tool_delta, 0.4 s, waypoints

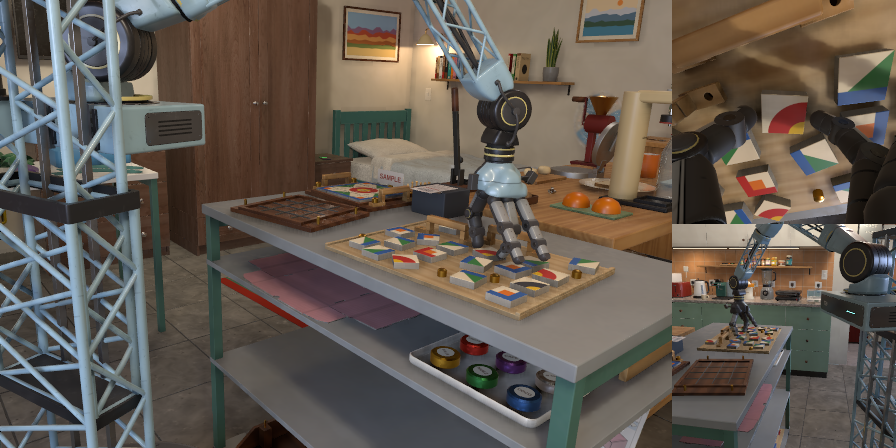R 333 334 1120, 0 100 0, 37 0 -93, 57, tips 0 -42 176, 30 125 157, 0 39 178, -30 125 157. Camera 373, 1 26 97, 100 -3 0

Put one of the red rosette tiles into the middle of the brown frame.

R500499509500500500489t500506500i500500500m500495500r500500500
